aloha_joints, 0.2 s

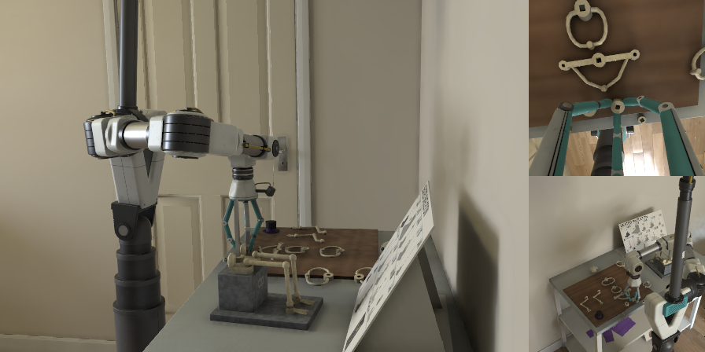R joints 100 37 -103 120 -91 79 26, 382 -61 23, -1 0 -100, -54 -84 0, 22, tips 0 -16 199, 17 10 199, -14 8 199. Torso joints 291. Camera 897 -1583 485, -28 95 -16, 96 28 -3
[1.752, 0.642, -1.805, 2.098, -1.590, 1.385, 0.447, 0.12, 0.000, -0.016, 0.199, 0.017, 0.010, 0.199, -0.014, 0.008, 0.199, 0.291]

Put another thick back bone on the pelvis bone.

[1.828, 0.689, -1.779, 2.111, -1.505, 1.423, 0.392, 0.04, 0.000, -0.007, 0.196, 0.005, 0.002, 0.195, -0.003, 0.002, 0.195, 0.291]
